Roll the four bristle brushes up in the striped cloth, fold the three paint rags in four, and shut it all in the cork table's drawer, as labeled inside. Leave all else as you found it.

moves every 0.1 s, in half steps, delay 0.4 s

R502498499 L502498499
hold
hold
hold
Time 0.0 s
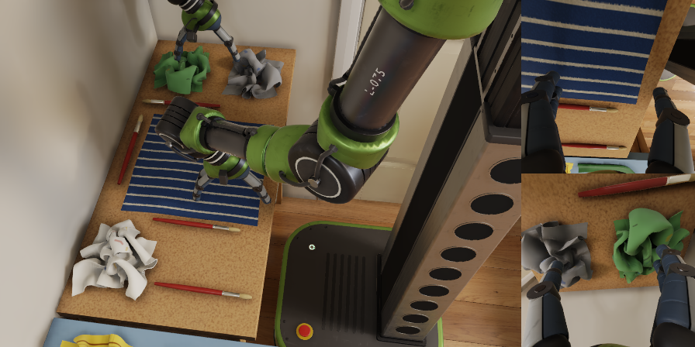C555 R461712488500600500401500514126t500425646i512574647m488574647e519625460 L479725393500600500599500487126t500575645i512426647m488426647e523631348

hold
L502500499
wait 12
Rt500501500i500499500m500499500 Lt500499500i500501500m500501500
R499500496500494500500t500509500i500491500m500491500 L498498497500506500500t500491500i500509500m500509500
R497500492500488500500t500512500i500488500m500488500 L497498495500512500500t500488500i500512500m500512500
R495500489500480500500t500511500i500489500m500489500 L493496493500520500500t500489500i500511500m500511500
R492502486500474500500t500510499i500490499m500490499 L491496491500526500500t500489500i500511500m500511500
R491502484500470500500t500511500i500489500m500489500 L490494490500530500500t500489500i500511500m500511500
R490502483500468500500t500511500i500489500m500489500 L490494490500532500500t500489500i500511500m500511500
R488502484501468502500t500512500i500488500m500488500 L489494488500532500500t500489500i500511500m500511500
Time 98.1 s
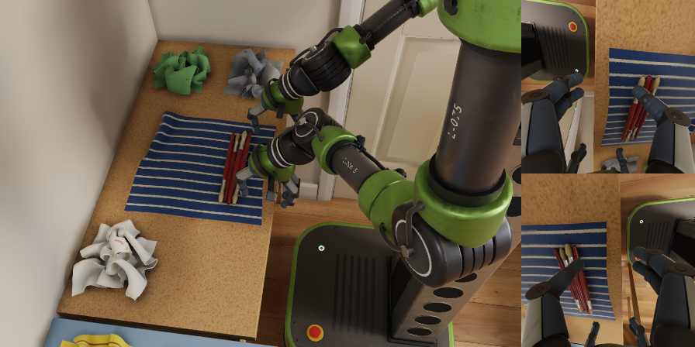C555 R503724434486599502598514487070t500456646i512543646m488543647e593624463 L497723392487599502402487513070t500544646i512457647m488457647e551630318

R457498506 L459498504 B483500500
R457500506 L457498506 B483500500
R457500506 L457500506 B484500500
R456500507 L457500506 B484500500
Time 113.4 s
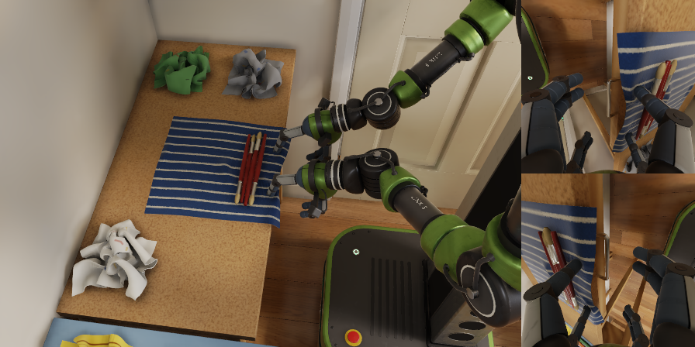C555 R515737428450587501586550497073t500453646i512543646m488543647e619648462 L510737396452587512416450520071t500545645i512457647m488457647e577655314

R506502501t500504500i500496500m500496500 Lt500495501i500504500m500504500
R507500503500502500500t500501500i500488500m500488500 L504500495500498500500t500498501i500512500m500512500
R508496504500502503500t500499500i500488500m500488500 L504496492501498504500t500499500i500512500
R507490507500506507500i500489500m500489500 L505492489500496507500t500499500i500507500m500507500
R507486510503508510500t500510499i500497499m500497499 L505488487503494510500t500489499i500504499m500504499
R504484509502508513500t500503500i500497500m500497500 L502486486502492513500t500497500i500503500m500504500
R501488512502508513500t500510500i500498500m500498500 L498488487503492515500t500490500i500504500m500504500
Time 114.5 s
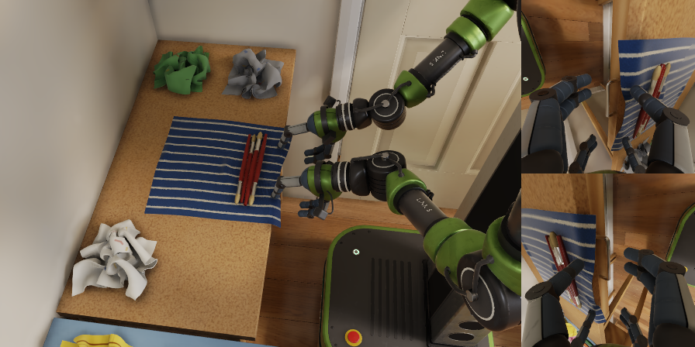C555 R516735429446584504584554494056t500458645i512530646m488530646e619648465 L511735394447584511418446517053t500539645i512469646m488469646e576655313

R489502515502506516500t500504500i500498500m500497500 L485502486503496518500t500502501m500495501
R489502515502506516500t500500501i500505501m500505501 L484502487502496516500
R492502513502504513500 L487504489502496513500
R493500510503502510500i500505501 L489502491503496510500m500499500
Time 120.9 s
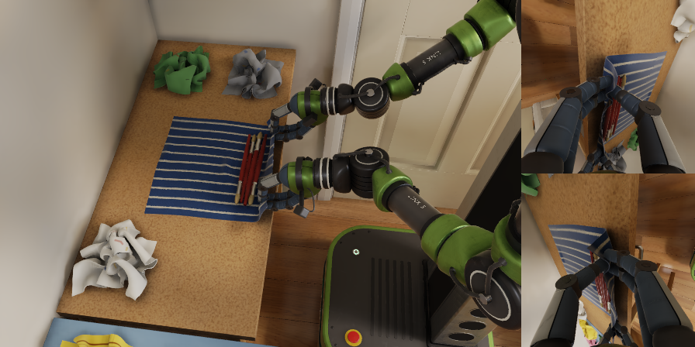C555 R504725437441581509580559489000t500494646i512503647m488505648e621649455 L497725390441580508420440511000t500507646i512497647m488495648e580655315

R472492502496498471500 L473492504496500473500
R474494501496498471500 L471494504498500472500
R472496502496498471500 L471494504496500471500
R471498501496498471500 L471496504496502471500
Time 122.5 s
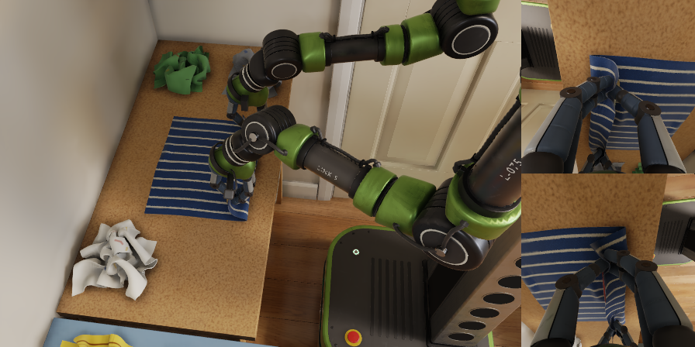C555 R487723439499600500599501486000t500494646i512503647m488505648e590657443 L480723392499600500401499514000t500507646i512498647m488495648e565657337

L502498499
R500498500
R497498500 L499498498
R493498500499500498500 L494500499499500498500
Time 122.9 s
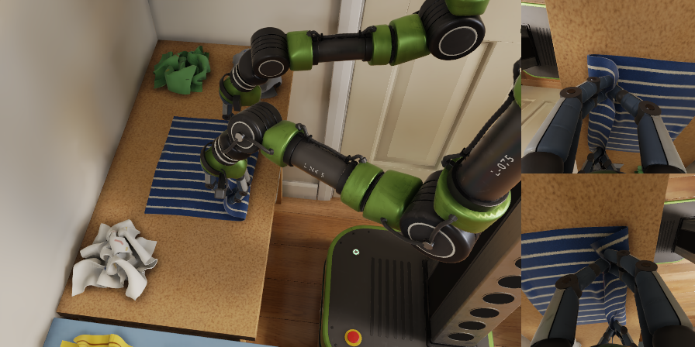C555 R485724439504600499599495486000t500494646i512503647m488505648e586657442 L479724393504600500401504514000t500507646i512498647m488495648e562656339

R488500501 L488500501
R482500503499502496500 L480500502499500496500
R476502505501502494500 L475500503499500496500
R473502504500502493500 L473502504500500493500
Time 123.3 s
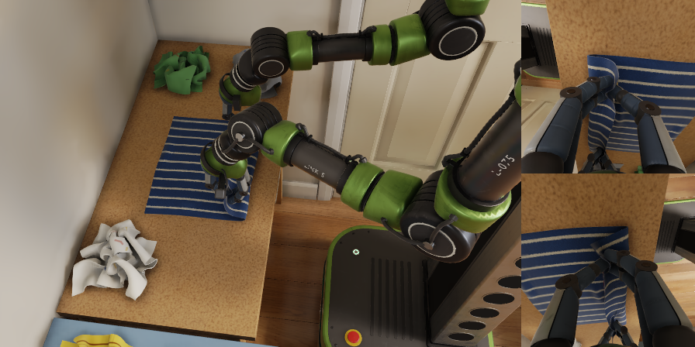C555 R485724439504600499599496486000t500494646i512503647m488505648e586657442 L479724393504600499401504514000t500507646i512498647m488495648e562656339

R471502504500502493500 L473502504
R472502502498502494500 L472502502498500494500
R472504502499502496500 L472504502498500494500
R472504502499502496500 L473506504
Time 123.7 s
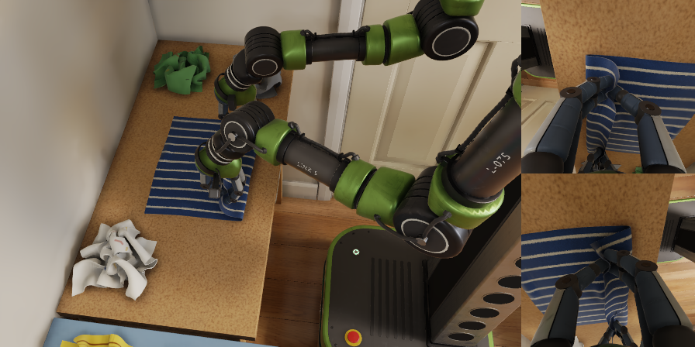C555 R483724439507600499599493486000t500494646i512503647m488505648e582657442 L476724393506600499401506514000t500507646i512498647m488495648e559656341

R475508503498502494500 L473508504500500493500
R473508504498502494500 L473508504
R475510503498502494500 L475510503501500494500
R478514503 L478514503499500496500
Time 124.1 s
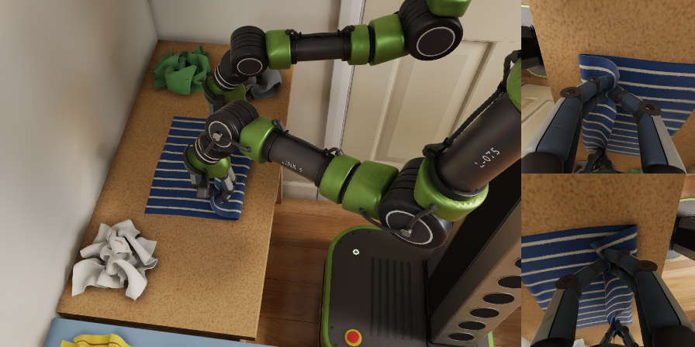C555 R478724440510599498598490485000t500494646i512503647m488505648e575656442 L471724393510600498401510514000t500507646i512498647m488495648e554655344

R484516502500502497500 L484514502
R488514501 L488514501
R493510500 L494510499
L497506500
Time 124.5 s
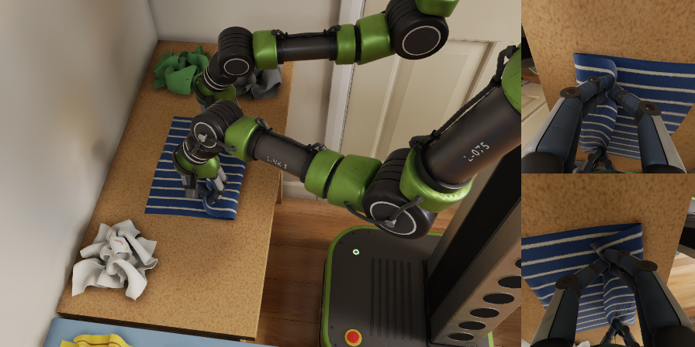C555 R473726441514599497598486484000t500494646i512503647m488505648e569655442 L467726394513599498402513514000t500507646i512498647m488495648e549653347

hold
hold
hold
hold
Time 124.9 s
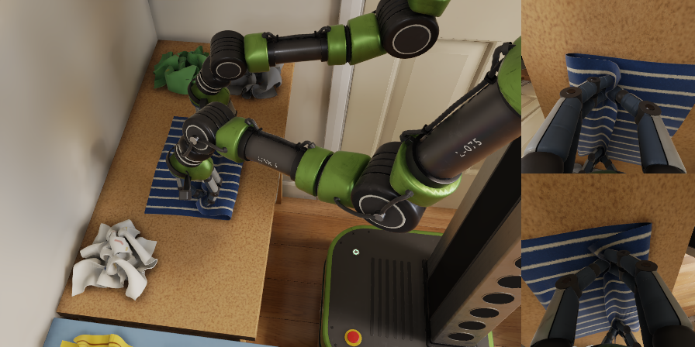C555 R471729441515599497597485483000t500494646i512503647m488505648e565655442 L464728395515599498402515514000t500507646i512498647m488495648e545652349

R504500499 L503500498
R506500498 L506500498
R509498499 L509500499
R510498497 L510500497
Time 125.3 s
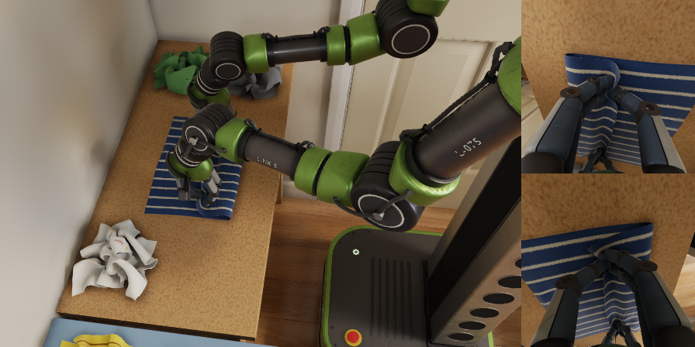C555 R471729441515599497597485483000t500494646i512503647m488505648e565655442 L464729395514599498402515514000t500507646i512498647m488495648e545652349

R510498497 L510500497
R510498497 L513500498
R510498497 L513500498
R512498499 L513500498
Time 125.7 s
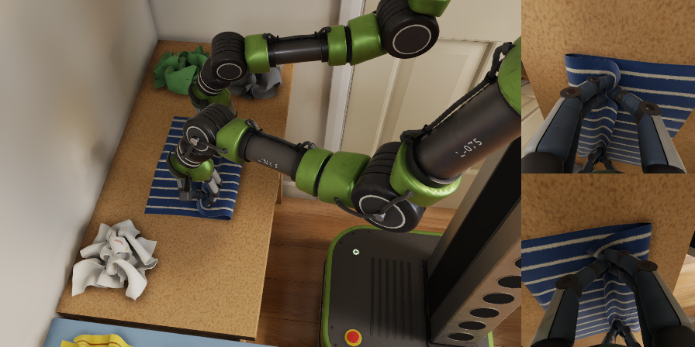C555 R471729441515599497597485483000t500494646i512503647m488505648e565655442 L465729395514599498402515514000t500507646i512498647m488495648e545652349

R513500498 L512500499
R513500498 L512500499
R513500498 L513500498
R512498499 L513500498
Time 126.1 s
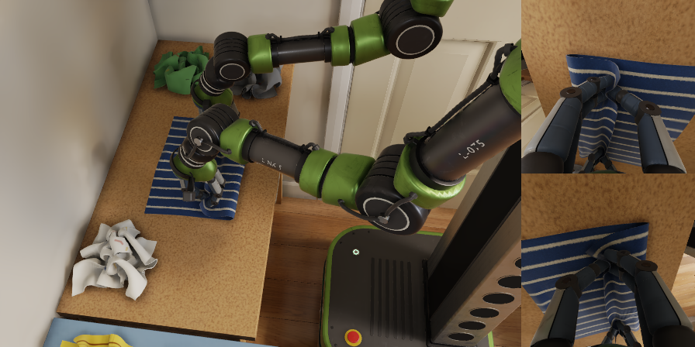C555 R473729441515599497597485483000t500494646i512503647m488505648e567655442 L466729394514599498402515514000t500507646i512498647m488495648e547653348

R512498499 L513500498
R513498498 L513500498
R513498498 L513500498
R512498496 L515500497
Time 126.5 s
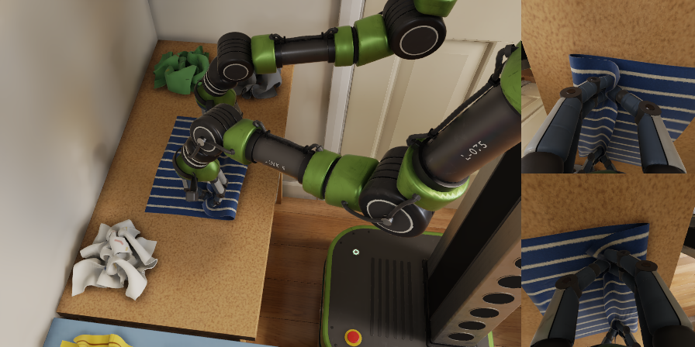C555 R475729441515599497597485483000t500494646i512503647m488505648e568655442 L468729394514599498402514514000t500507646i512498647m488495648e548653347

R510498497 L515500497
R510498497 L512500496
R510500497 L510502497
R509500499 L509502499
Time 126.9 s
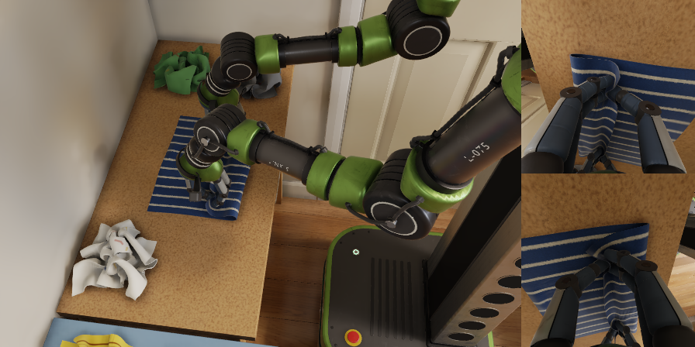C555 R476729440515599497597485483000t500494646i512503647m488505648e570656442 L469729394514599498402514514000t500507646i512498647m488495648e550654347

hold
hold
hold
hold
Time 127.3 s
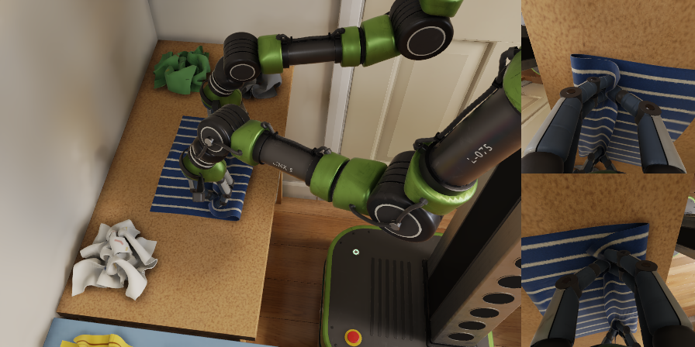C555 R478729440515599497597485483000t500494646i512503647m488505648e572656442 L471729394514599498402514514000t500507646i512498647m488495648e551654346

hold
R504498499
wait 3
R500498500t500522488i500483491 L502500499t500477487i500517491m500520490
R497498500t500512492i500492494m500489493 L499500498t500486492i500508495m500511494
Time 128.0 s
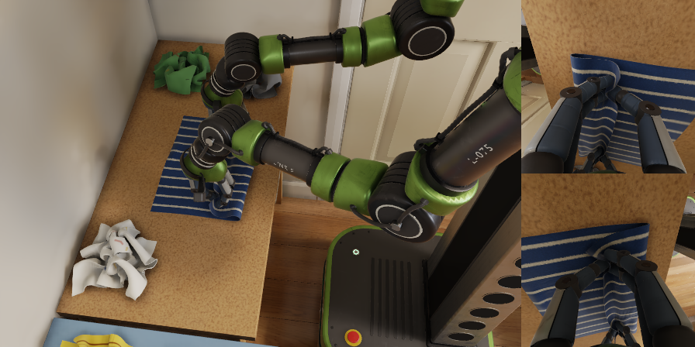C555 R478729440515599497597485483000t500494646i512503647m488505648e572656442 L471729394514599498402514514000t500507646i512498647m488495648e551654346

R494496499t500494498i500509499m500506498 L497500500t500505498i500491499m500493498
R493496500t500482500i500515500m500518499 L493500500t500518500i500482500m500481499
R490496500t500479501i500519501m500521500 L490498500t500521500i500482500m500479499
R488496501t500483501i500518501m500516500 L488496501i500481501m500479500
R488496501t500493500i500511500m500510500 L488496501t500507500i500490500m500484500
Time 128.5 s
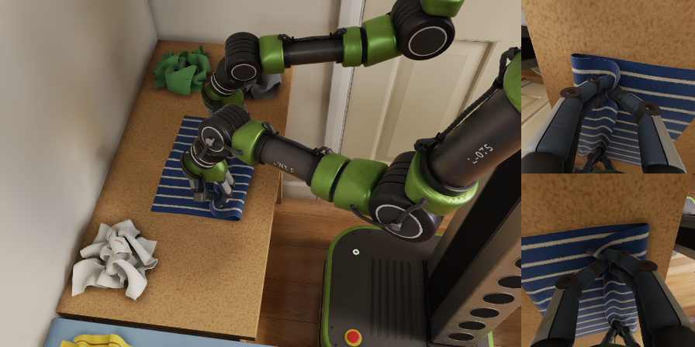C555 R478729440515599497597485483000t500494646i512503647m488505648e572656442 L471729394514599498402515514000t500507646i512498647m488495648e551654346

R490496503i500505500 L488496501t500501500m500489500
R491496501m500501500 L491496501m500500501
R493498500t500501500m500499500 L493496500m500505500
hold
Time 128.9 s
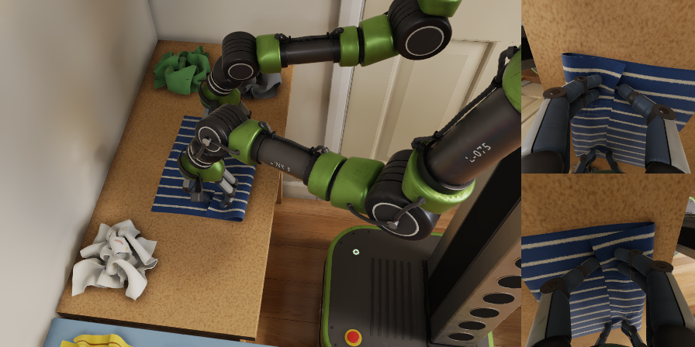C555 R477728440515599497597485483029t500475645i512520646m488523646e571656442 L470729394515599498402515514029t500525645i512480646m488477646e550654346

Lm500504500
hold
hold
R500492500501500502500t500491500i500509500m500509500 L500492500501500502500t500509500i500491500m500491500
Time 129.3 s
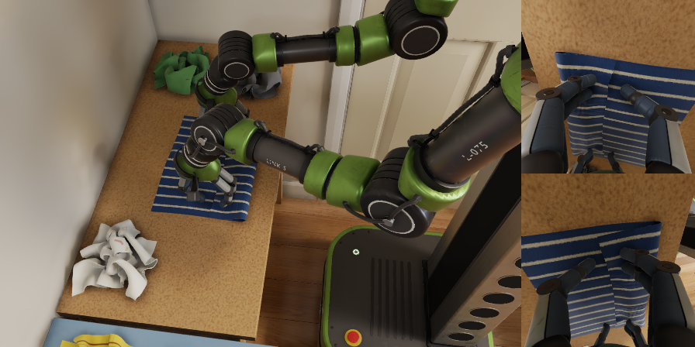C555 R475728441515599497597485483035t500473645i512525646m488526646e569655442 L468728394515599498402515514036t500526645i512475646m488471647e548653347

R500484500501500504500t500486500i500514500m500514500 L500484500501500504500t500514500i500486500m500486500
R497474500500500507500 L498474501500500507500
R499466498501500509500 L501468502501500509500m500493500
R508466494503498510500m500503500 L508468504503500510500
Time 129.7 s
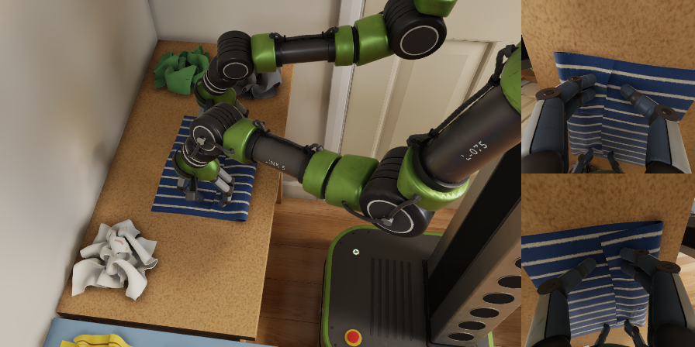C555 R474728440515599497597485483034t500474645i512525646m488526646e569655442 L467728394514599498402515514035t500526645i512475646m488474646e548653347

R516472488503498510500 L519472506503500510500
R527482483503498510500 L529482506503500510500
R532492480501498509500 L536490509501500509500
R535498477500498507500 L541500510500500507500
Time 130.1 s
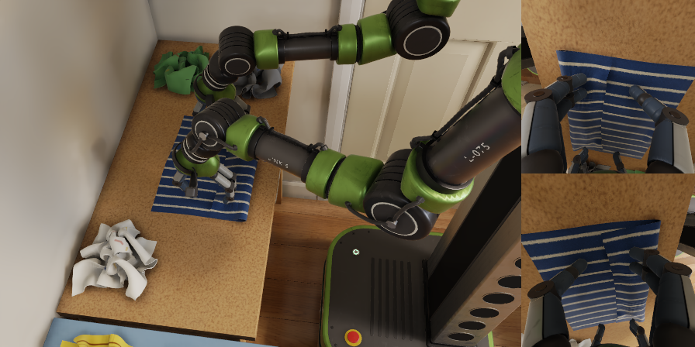C555 R474724440511599498598489483061t500461645i512538646m488538646e570656442 L467724394511599498402511514061t500540645i512462646m488462647e550654346

R537502479500496507500 L540502511500500507500
R537502479 L541504510
R537502479502496506500 L539502509501500504500
R532502482 L536502509501500504500
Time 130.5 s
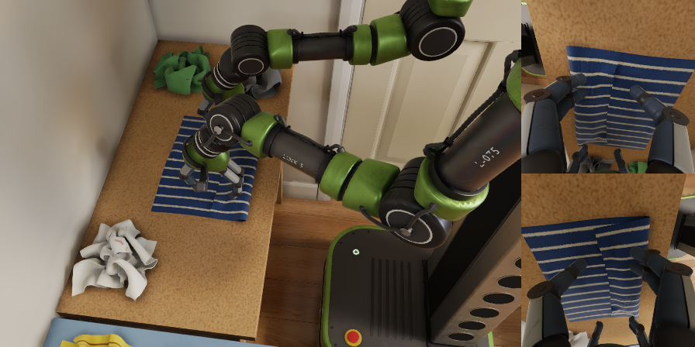C555 R478722438506600499599494484061t500460645i512538646m488539646e577657442 L471721396505600499401505514062t500540645i512461646m488462647e555655344

R526502484501498504500 L527500508501500504500
L520502503
R508500494
hold
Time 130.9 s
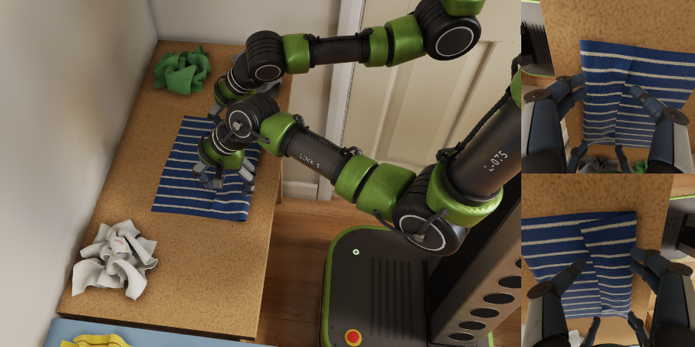C555 R484722434502600500599498486061t500460645i512538646m488539646e585657442 L478722398502600500401502514062t500540645i512461646m488462647e561656341

hold
R504500499 L504500499501500502500
R509504499501500502500 L506504498
R513508498501500504500 L509508499501500504500
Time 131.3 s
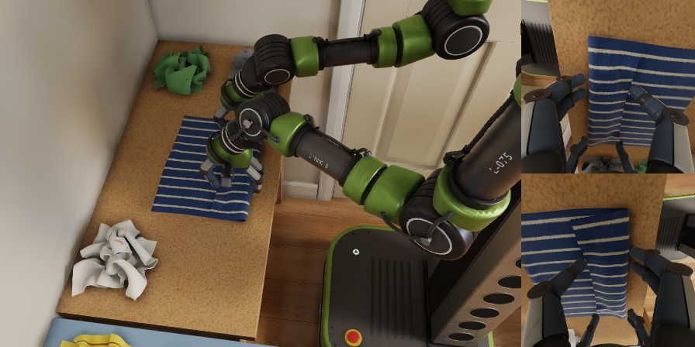C555 R485722433501600500599499487061t500460645i512538646m488539646e587657443 L480722398501600500401501514062t500540645i512461646m488462647e562656340

R515510497502500506500 L510512497500500507500
R515512497500500507500 L513514498500500507500
R513514498500500507500 L513516498500500507500
R513516498 L510516497
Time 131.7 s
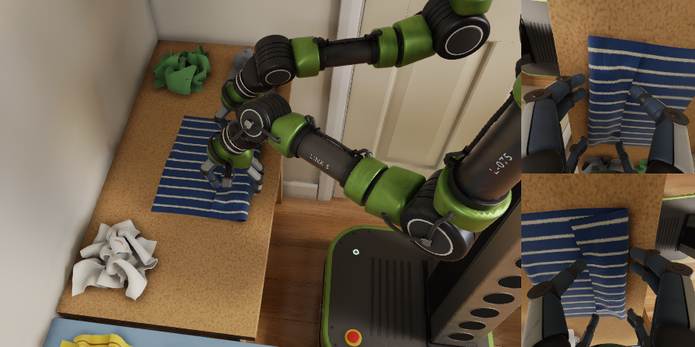C555 R486723433500600500599500487061t500460645i512538646m488539646e589657443 L481723398500600500401500514062t500540645i512461646m488462647e563656339

R509518499 L506518498
R506520498 L504518499501500502500
R503520500501500502500 L502518499
R503518500 L502516499
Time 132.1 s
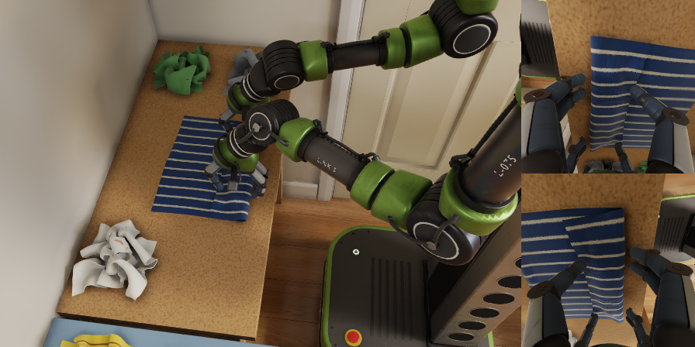C555 R488725433497600500599503487061t500460645i512538646m488539646e591657443 L482725398496600500401496514062t500540645i512461646m488462647e565657338

R502512499 L502512499
hold
hold
hold
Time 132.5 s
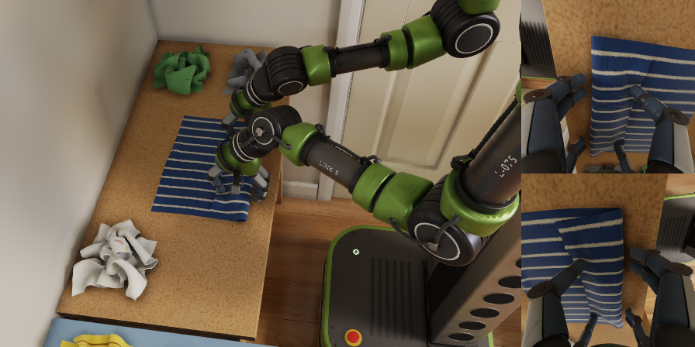C555 R489729433496600501599504487061t500460645i512538646m488539646e592657443 L483729398495600500401495514062t500540645i512461646m488462647e565657338

hold
Rt500508500i500492500m500492500 Lt500492500i500508500m500508500
R503500500t500512500i500488500m500488500 Lt500488500i500512500m500512500
Rt500512500i500488500m500488500 L503500500t500488500i500512500m500512500
Rt500511500i500489500m500489500 Lt500489500i500511500m500511500
Rt500504499i500497499m500497499 Lt500496499i500503499m500503499
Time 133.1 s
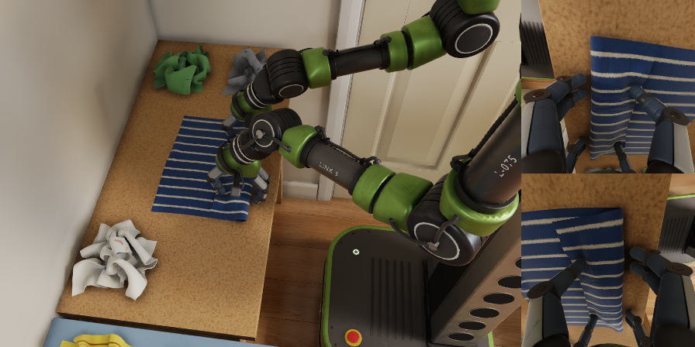C555 R489730433496600501599504487061t500460645i512538646m488539646e592657443 L483730398495600500401495514062t500540645i512461646m488462647e565657338

Rt500507498i500495499m500496499 Lt500491498i500506499m500507499
Rt500507498i500496499m500496499 L503504498
Lt500492498i500505499m500506499
Rt500506500i500496500 Lt500495499i500503499m500504499
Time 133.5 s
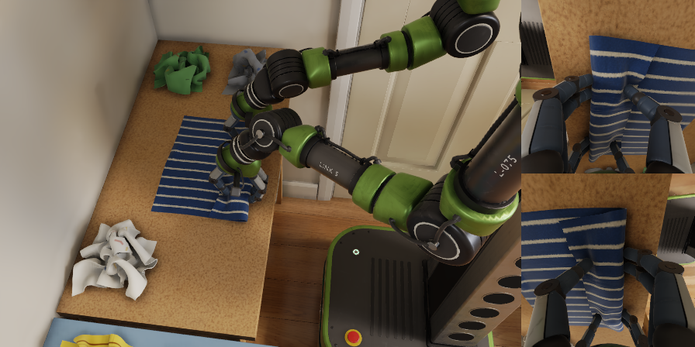C555 R489729433495600501599505487041t500470646i512528647m488528647e592657443 L483730398495600500401495514041t500530646i512472647m488471647e565657338

R509508499t500504500i500498500 L509510496t500496500m500503499
R512508499i500498500 L512510496i500502500
R512510499t500503500i500497500m500498500 L514512495i500501500
R512510499 L512512496
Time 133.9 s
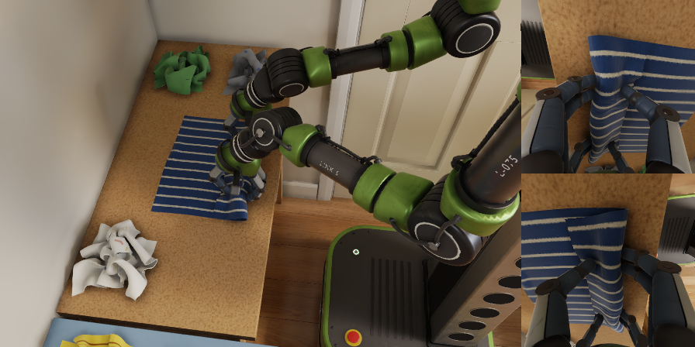C555 R488729433495600501599506487033t500475644i512524646m488524646e592657443 L482729398494600501401494514031t500524644i512477646m488476646e565657338

R512510499t500503500i500497499m500497500 L512512496t500498501i500502500m500503500
Rt500504500i500496499m500497500 Lt500497500i500503500m500504500
R512508499t500504500i500496499m500496499 L510504497i500503500
Rt500506499i500496499m500496499 Lm500503500
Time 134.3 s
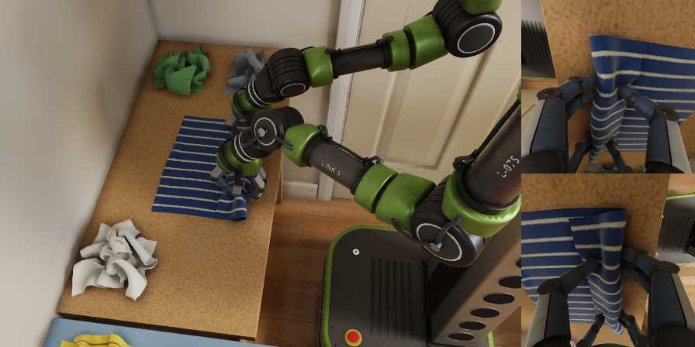C555 R489728433494600501599506487029t500477644i512523646m488523646e593657444 L483728398494600501401494514028t500522643i512478646m488477646e566657338

Rt500507499i500495499m500496499 L510506497
R512508499t500507499m500496499
Lt500497500i500501500
Rt500500501i500500501m500500501
